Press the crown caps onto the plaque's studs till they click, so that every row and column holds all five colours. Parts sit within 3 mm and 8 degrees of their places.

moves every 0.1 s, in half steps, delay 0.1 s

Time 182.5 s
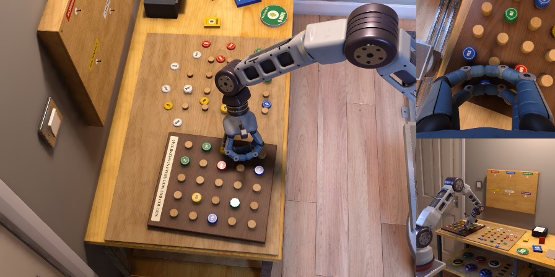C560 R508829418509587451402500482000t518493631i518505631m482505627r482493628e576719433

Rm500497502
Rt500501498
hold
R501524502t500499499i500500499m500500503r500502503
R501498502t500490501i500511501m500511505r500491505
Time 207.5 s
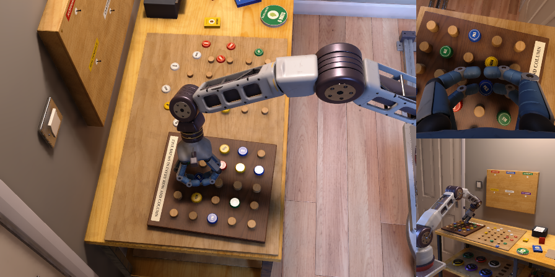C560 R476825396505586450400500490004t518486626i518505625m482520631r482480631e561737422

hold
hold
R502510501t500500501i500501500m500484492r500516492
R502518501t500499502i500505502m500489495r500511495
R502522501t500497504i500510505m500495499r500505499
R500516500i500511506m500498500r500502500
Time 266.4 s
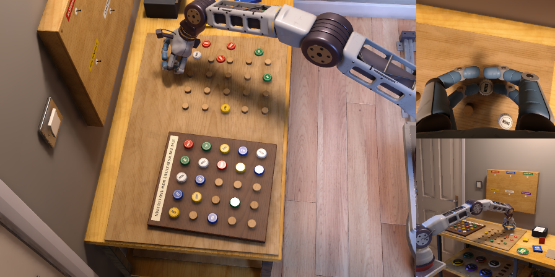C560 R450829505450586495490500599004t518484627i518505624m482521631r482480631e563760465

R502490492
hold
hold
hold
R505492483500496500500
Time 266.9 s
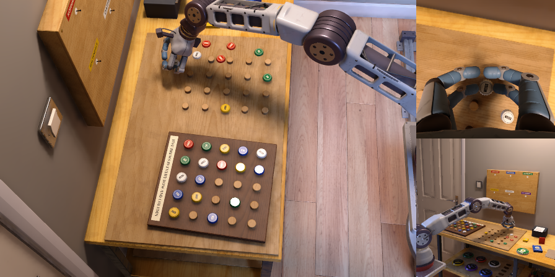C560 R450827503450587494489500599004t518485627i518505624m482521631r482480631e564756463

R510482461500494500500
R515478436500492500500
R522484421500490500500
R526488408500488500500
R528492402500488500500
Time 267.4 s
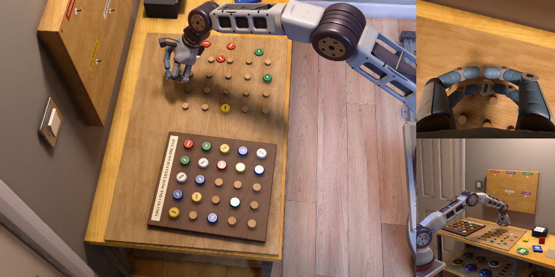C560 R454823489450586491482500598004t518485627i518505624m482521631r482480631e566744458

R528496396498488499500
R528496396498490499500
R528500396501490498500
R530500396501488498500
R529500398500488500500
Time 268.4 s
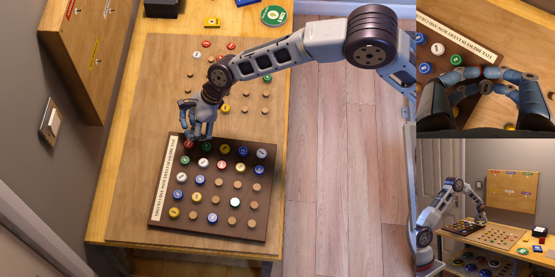C560 R469822435453586481463500593004t518485627i518505624m482521631r482480631e576719432

R529502398501488498500
R529498398500488500500
R529500398498490499500
R528498396498490499500
R527500397500488500500
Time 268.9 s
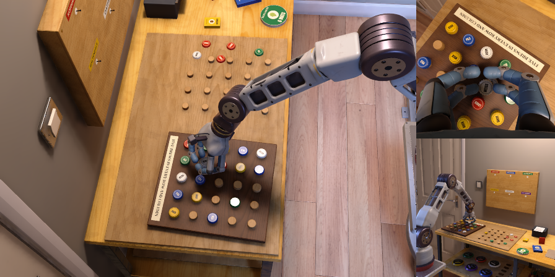C560 R477822407455586477454500589004t518485627i518505624m482521631r482480631e581713420

R528498400500488500500
R524500415500490500500
R518502432500492500500
R511506457498494499500
R507510477
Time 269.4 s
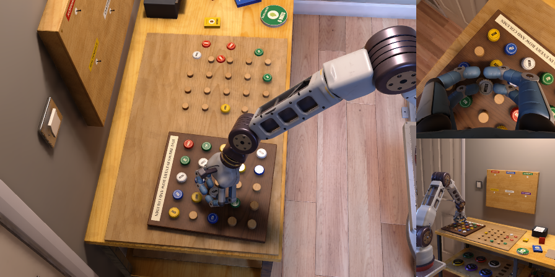C560 R483822385457586473446500584004t518485627i518505624m482521631r482480631e584711410

R502514492
R501514498
hold
hold
hold
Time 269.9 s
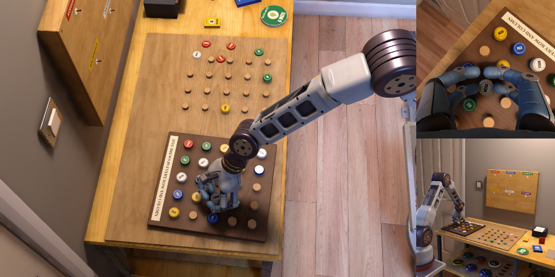C560 R483825383458586472445500584004t518485627i518505624m482521631r482480631e583712409

R498510499i500501501m500484492r500515492
R496520501t500498502i500506504m500490496r500510496
R496522501t500497503i500512506m500496499r500504499
R498516499t500497504i500513506m500498500r500502500
Rt500498502i500509503
R500504500m500498499
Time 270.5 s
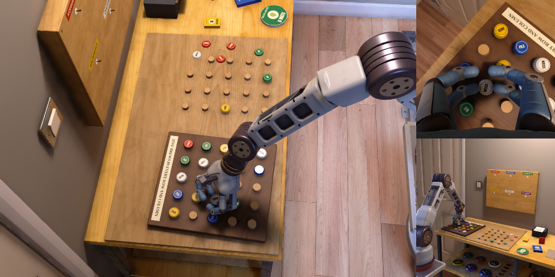C560 R482829384458586472445500584016t518482630i518514629m482520631r482479631e580714409

R500504500
Rr500503499
Rt500498500i500502500m500499499r500502499
R500500500t500496500i500505500m500502499r500499499
R500498500r500498499
R500490500i500503500m500503499
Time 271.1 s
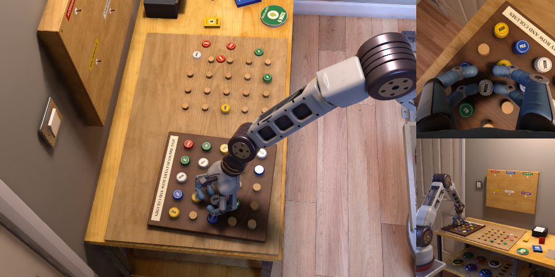C560 R482829383458586472445500584025t518479630i518520630m482521630r482479631e580714409

R500482500m500502500r500498500
R500486500m500501501
hold
hold
hold
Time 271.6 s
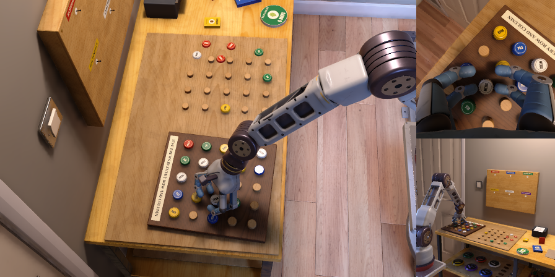C560 R482827384458586472445500584030t518477630i518523631m482523631r482477630e581713409

R500498500t500504500i500497500m500497500r500503500
R500496500t500505500i500495500m500495500r500505500
R500496500t500505500m500495500
Rt500503500i500495500m500495500r500505500
Rt500502500i500495500m500495500r500505500
R500504500t500502500i500495500m500495500r500505500
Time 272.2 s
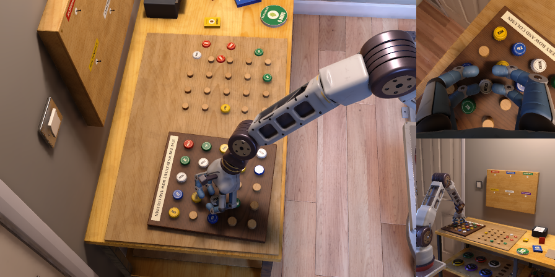C560 R482826384458586472445500584019t518482630i518517631m482518631r482483630e582713409

R500510500t500503500i500495500m500495500r500505500
R500518500t500503500i500495500m500495500r500505500
R502532501t500504500i500495500m500495500r500505500
R502548501501498498500t500504500i500495500m500495500r500505500
R502548499t500504500i500495500
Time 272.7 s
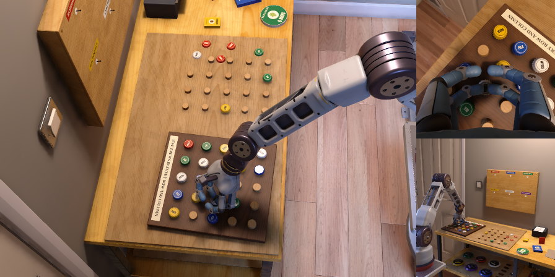C560 R482828384457586472446500584007t518487631i518510631m482511629r482489629e581714409

R504546499501500498500t500504500i500495500m500497502r500503502
Rt500504500i500496500m500498503r500502503
Rt500504500
R505540497t500496500i500507500m500502503r500500504
R505514497t500492500i500511499m500507504r500496504
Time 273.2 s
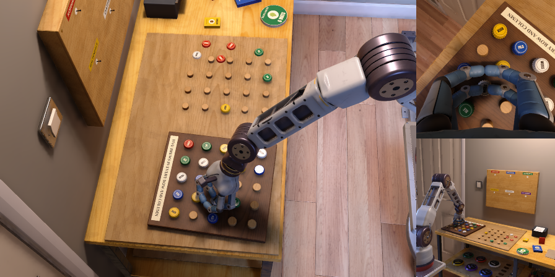C560 R482829384458587474446499584000t518492631i518506631m482511627r482487627e580714408

R504488501t500489500i500513499m500512504r500491505
R503476518t500489500i500513500m500517504r500485505
R501472538497504503500t500489500i500512500m500517502r500484502
R502478563499506502500t500489500i500512501m500511500r500488500
R503482585499508502500t500491501i500509500m500506499r500493499
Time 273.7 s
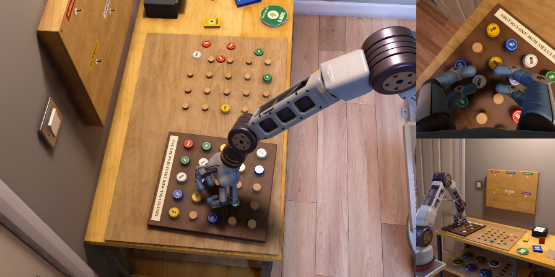C560 R483824389458587473447500585031t518476631i518523630m482527632r482474632e582712411

R503488599500508500500i500506500r500497499
R503492607500508500500
R504498610500508500500t500500499
R506500611500508500500
R504500610500508500500t500500499
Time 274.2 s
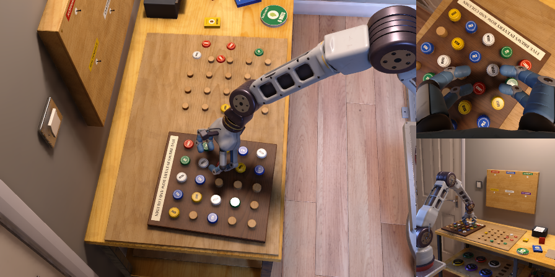C560 R484822416456586476453500588046t518469631i518531631m482531631r482469631e585710422

R504500612500508500500
R504502612500510500500
R504500612502510501500
R504500610502508499500
R504500610500508500500
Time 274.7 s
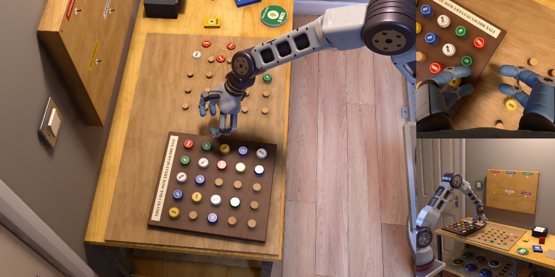C560 R485822445454586480460500592046t518469631i518531631m482531631r482469631e586711435

R504502610500508500500
R504500610500510500500
R504502610500508500500
R504502610500508500500
R504500612502510501500
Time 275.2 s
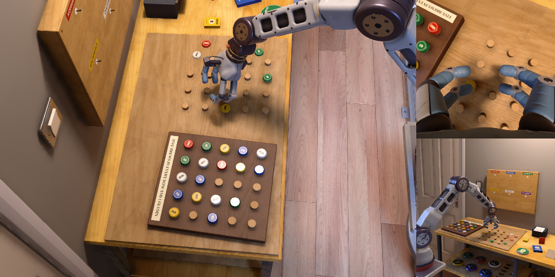C560 R486822475453586483467501594046t518469631i518531631m482531631r482469631e586716449

R504502610502510501500
R504506610500508500500
R503514607500508500500
R503518593500508500500
R504522570500506500500
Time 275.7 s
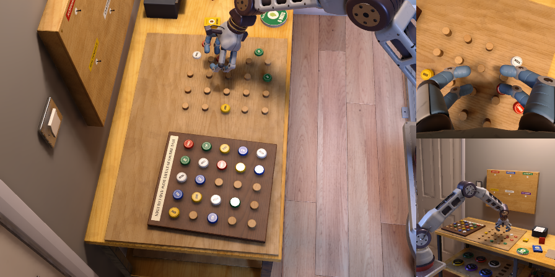C560 R487824503452586487474501597046t518469631i518531631m482531631r482469631e585724463

R501524544502504501500
R501526525
R500522508
R499516502
R501508498
